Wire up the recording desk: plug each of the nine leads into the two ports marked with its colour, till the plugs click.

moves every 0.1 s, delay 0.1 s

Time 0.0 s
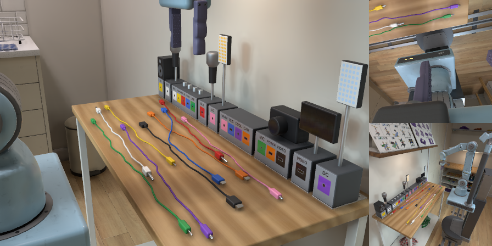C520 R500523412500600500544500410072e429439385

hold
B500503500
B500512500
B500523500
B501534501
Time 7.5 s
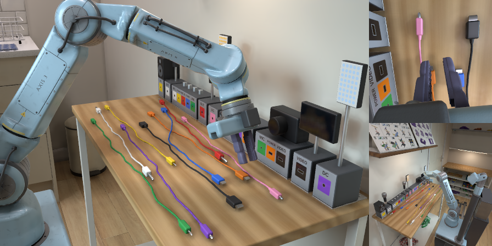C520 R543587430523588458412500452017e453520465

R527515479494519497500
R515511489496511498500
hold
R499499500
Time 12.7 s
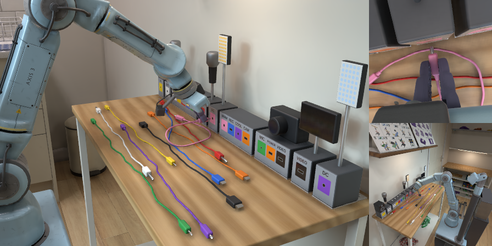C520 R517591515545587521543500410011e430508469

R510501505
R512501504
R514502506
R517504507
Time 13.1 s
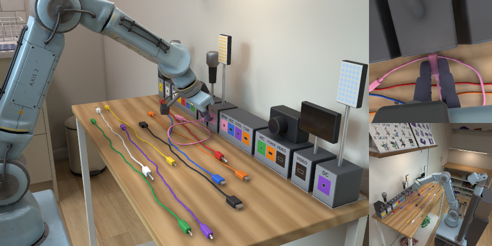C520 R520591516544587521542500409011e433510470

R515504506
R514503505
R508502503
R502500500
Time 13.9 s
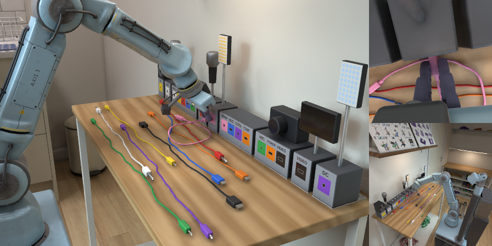C520 R520591516545587521542500409011e432509470

R501500500500500499505
R501500499
hold
hold
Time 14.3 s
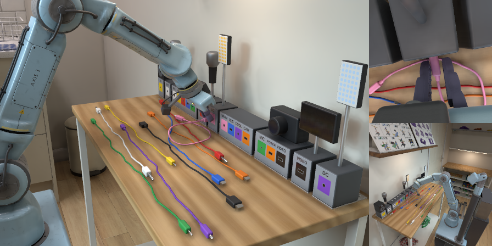C520 R520591517545587521543500410016e432509470

hold
R499496498
R495489497
R490486498500495500540
R484488500500487500540
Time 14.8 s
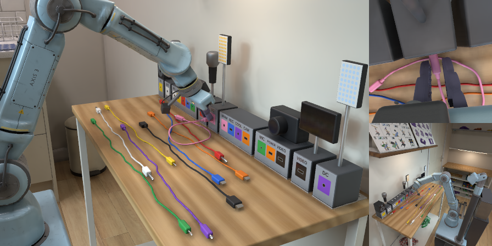C520 R519588516545586522543500410016e429508468

R481493503500480500540
R478495506500475499539
R479498508501473499500
R479499508501471500500e502499481
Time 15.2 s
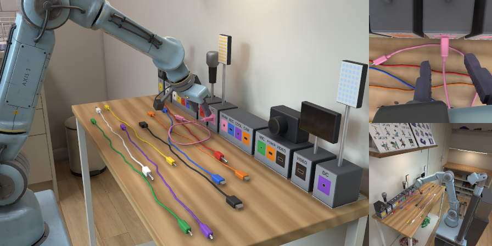C520 R510585517537586535569500427058e427506461

R479500508500471500500e506501482
R481500508500472500500
R482500509501472500500
R484501509501472500500
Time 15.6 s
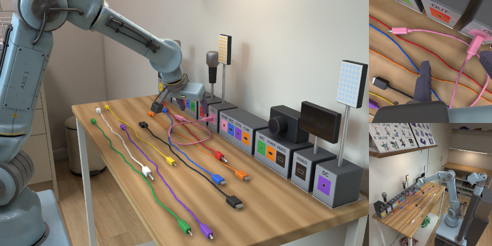C520 R502585521520586547592500462063e430507454

R485501510501471500500
R487500510500471500500
R488500510500471500500
R487500509501472500500
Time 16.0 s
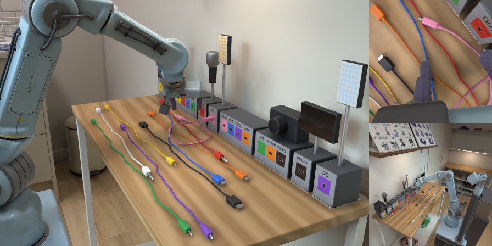C520 R495585525498585552600500504063e438510451

R488501509501473500500
R488503509501472500500
R490507509500474501500
R494511507500477501500
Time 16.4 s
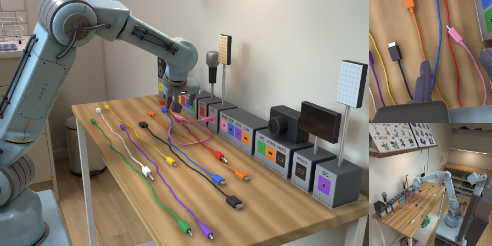C520 R490586529477585548589499545063e448515451

R497511505500484500500
hold
R500501501500499500500
hold
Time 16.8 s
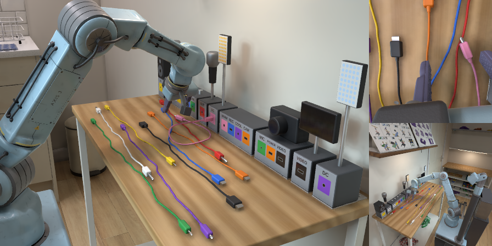C520 R488589531468585542579500561063e453518452

hold
R500513502500495500504
R500524505500492500500
R500524504500494501500
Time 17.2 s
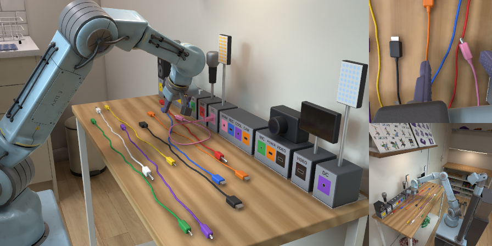C520 R489593531466585541577500564067e456521453

R499513501500498500460
R500506500500500500460
R500502500500500500460
R500501500500500500460
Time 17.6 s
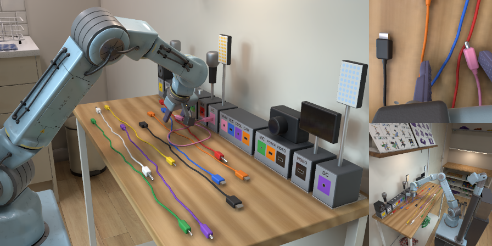C520 R488598532464584540574500567050e459523453

R500500500500500500460
R500500500500500500470
hold
hold
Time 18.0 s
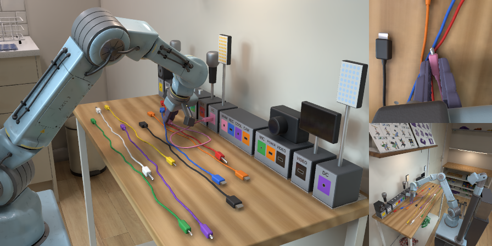C520 R488598532464585540574500567011e459523453

R501500499
R504499496
R506497492
R505491491
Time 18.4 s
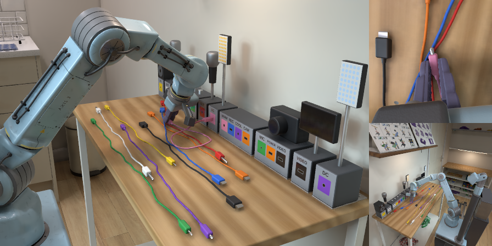C520 R489598531464585540574500567011e459523452

R502483492500501500500
R500477491500507500500
R501475489500515500500
R504480487500521500500
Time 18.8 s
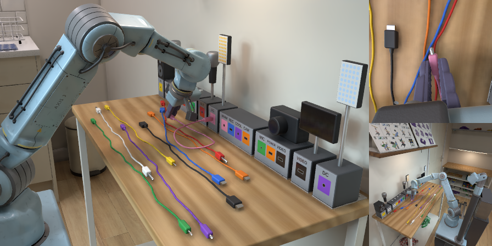C520 R491590527467585542579500561011e452518449

R506488486500523500500
R504495491500515500500
hold
hold
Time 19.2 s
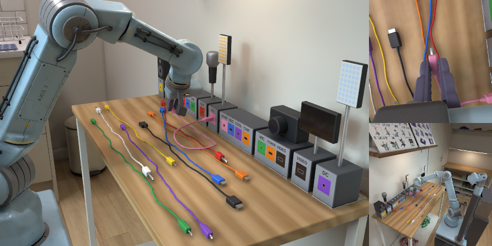C520 R492586522479585549592500539011e444513448

R500500500
R501500499499502500500
R503500492499511500500
R505500486500521499500
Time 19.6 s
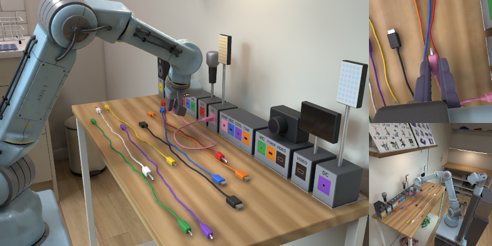C520 R493586522481585549593500536011e442512448

R509500484500526499500
R513500486499526500500
R518500486499526500500
R519500487500526500500
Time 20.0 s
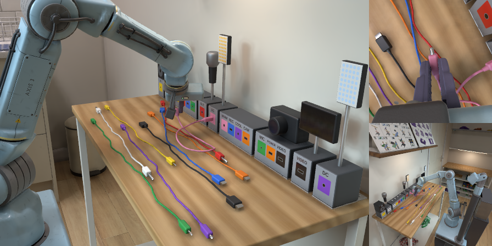C520 R498586515500585552600500499011e433508448

R521500488500526500500
R521500488499526500500
R521500488499526500500
R521500487500526500500
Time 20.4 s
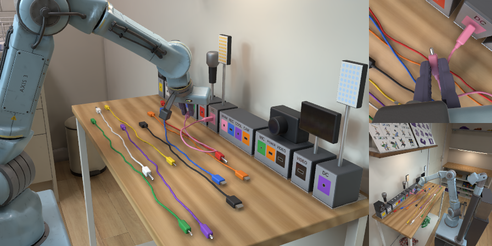C520 R507586510520586547592500460011e430507451

R518500486500526500500
R516500484499527500500
R513501483499526500500
R512504483500526500500
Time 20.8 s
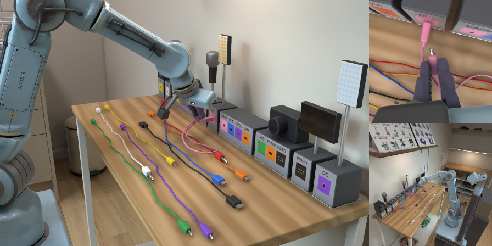C520 R514586504536586536570500428011e428506455

R512507485500523500500
R513509489499519500500
R514510496499512500500
R512507502
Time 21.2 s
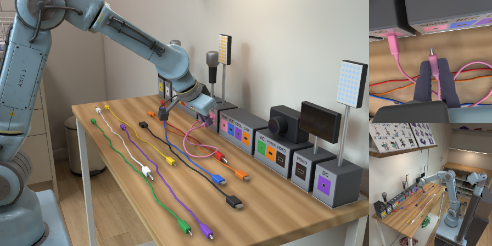C520 R520589498545586522545500410011e429507460

R507504502
hold
hold
hold
